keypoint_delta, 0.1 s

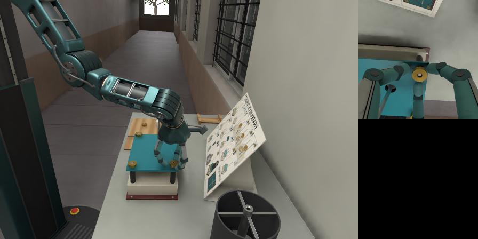R 7 453 605, 0 100 1, -39 1 -92, 36, tips 0 -26 152, 23 14 152, -21 12 152. Base. Camera 586, 3 44 90, 100 -6 0

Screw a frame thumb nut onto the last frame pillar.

R495499518497500506505500493t500498499i502501500m497501500
